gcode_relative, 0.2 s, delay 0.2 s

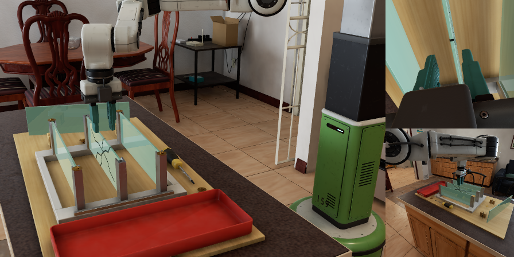R 864 65 160, -1 0 -100, 100 0 -1, 32. Base. Camera 1111 1123 551, -40 -85 -35, -90 43 1

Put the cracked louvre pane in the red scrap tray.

G4 P0
